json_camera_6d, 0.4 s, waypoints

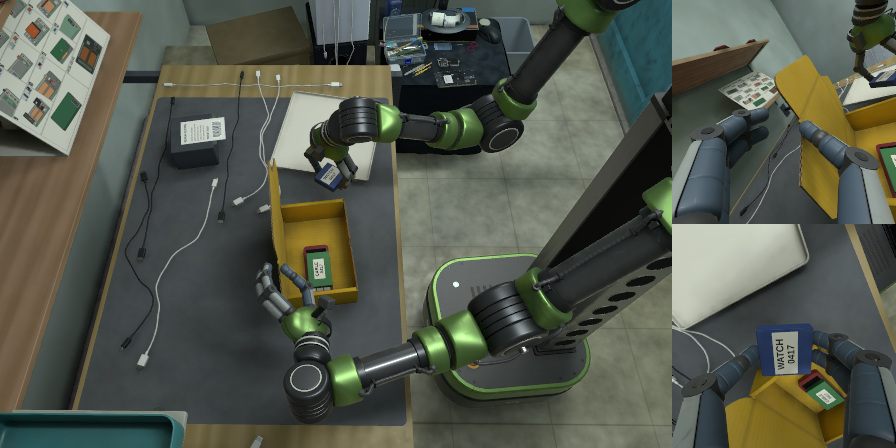R -13 -117 1198, 1 52 86, 85 45 -28, 52, tips 0 -33 145, 12 36 146, -12 35 147. L -110 91 943, -50 -77 39, 64 -3 77, 33, tips 0 26 145, 12 -25 147, -12 -24 147. Base. Camera 1890, -1 -51 -86
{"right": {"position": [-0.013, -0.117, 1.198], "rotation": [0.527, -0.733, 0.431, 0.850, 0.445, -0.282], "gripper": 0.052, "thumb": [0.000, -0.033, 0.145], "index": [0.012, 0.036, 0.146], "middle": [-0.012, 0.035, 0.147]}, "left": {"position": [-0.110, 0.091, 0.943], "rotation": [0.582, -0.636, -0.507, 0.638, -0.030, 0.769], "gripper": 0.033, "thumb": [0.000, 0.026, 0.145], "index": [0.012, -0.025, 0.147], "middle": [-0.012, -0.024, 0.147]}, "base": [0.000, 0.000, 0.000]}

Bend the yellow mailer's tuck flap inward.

{"right": {"position": [-0.040, -0.058, 1.166], "rotation": [0.199, -0.844, 0.498, 0.980, 0.164, -0.113], "gripper": 0.037, "thumb": [0.000, -0.025, 0.144], "index": [0.012, 0.029, 0.145], "middle": [-0.012, 0.028, 0.146]}, "left": {"position": [-0.113, 0.082, 0.947], "rotation": [0.588, -0.629, -0.509, 0.648, -0.011, 0.762], "gripper": 0.033, "thumb": [0.000, 0.025, 0.145], "index": [0.012, -0.025, 0.147], "middle": [-0.012, -0.025, 0.147]}, "base": [0.000, 0.000, 0.000]}
